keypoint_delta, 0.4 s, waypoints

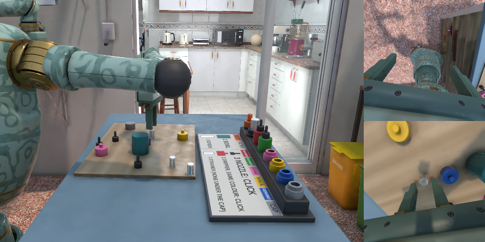R -98 322 1001, 0 100 1, -24 1 -97, 31. L -571 154 1222, 0 100 0, 95 0 -32, 110. Base. Camera 384, 0 30 96, 100 -1 0

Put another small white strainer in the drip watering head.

R501513500498501496501501506 L500500500
